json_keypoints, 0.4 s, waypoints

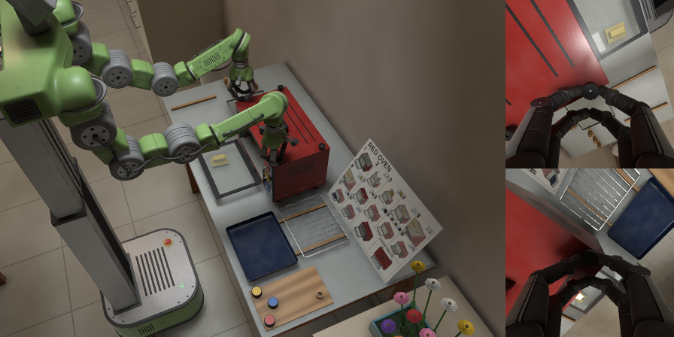R 604 -190 258, 0 0 -100, -79 -61 0, 19, tips 18 -17 146, 18 18 146, -18 5 142, -18 -6 142. L 625 170 258, -1 0 -100, -85 52 0, 18, tips 19 18 146, 18 -17 146, -18 -6 141, -18 6 142. Base. Camera 197 -1133 1442, 21 60 -77, 93 -37 -5
{"right": {"points": [604.3, -190.0, 377.7, 619.4, -178.0, 257.7, 588.9, -201.7, 257.7], "thumb": [18.0, -17.2, 146.1], "index": [18.4, 17.5, 145.5], "middle": [-18.4, 5.5, 142.1], "ring": [-18.4, -5.9, 142.1]}, "left": {"points": [625.8, 170.4, 378.0, 608.7, 179.9, 258.0, 641.5, 160.0, 257.9], "thumb": [18.9, 17.7, 146.5], "index": [18.4, -16.7, 145.9], "middle": [-18.4, -5.8, 141.5], "ring": [-18.4, 5.6, 141.8]}, "base": [0.0, 0.0, 0.000]}

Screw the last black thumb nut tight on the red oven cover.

{"right": {"points": [618.8, -187.1, 377.9, 630.4, -189.9, 257.8, 607.0, -183.7, 257.9], "thumb": [18.0, -2.4, 140.3], "index": [18.4, -0.7, 138.6], "middle": [-18.4, -2.5, 138.2], "ring": [-18.4, 2.1, 138.2]}, "left": {"points": [633.5, 157.1, 378.7, 631.8, 168.6, 258.7, 634.3, 145.4, 258.8], "thumb": [18.0, 2.4, 140.5], "index": [18.4, 4.0, 138.1], "middle": [-18.4, 1.1, 138.7], "ring": [-18.4, -1.4, 138.9]}, "base": [-0.1, -0.1, 0.000]}
